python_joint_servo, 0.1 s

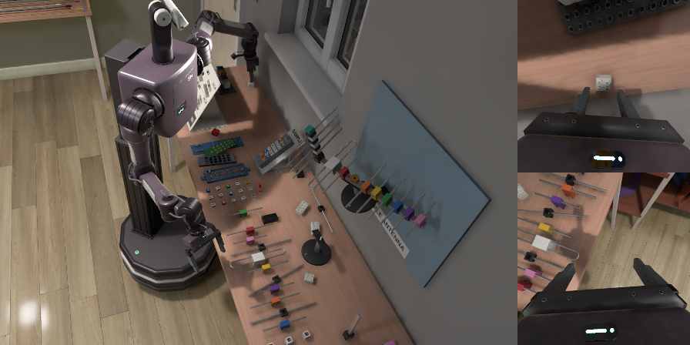R joints -7 -6 36 120 -40 -80 28, 437 -399 109, 45 -19 -88, -39 -92 0, 110. L joints 99 113 -127 57 -56 15 67, 115 767 58, 12 6 -99, -46 89 0, 50. Torso joints 747. Base. Camera 797 -1141 1448, -20 66 -73, 92 37 9
right.servo_j([-0.119, -0.097, 0.626, 2.089, -0.703, -1.403, 0.489])
right.gripper.move(0.110)
left.servo_j([1.736, 1.975, -2.215, 1.003, -0.983, 0.257, 1.170])
left.gripper.move(0.050)
torso.move(0.747)
base.move(0.000, 0.000, 0.000)

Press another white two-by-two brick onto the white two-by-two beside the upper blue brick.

right.servo_j([-0.119, -0.098, 0.627, 2.088, -0.703, -1.403, 0.489])
left.servo_j([1.753, 1.965, -2.253, 0.993, -0.961, 0.267, 1.175])
